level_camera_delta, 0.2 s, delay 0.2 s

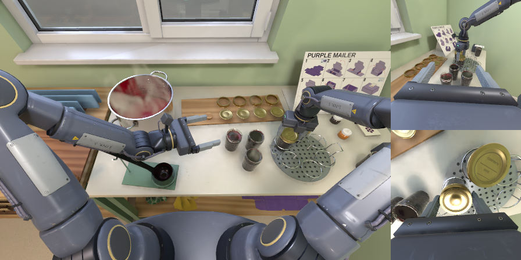R 394 657 441, 0 100 0, 97 0 -23, 73. L 46 502 357, 92 15 36, 36 0 -93, 97. Base. Head 0 54. Camera 756, 0 82 58, 100 0 0

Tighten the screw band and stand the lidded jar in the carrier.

R500501500501500500515 L500500500 E501500
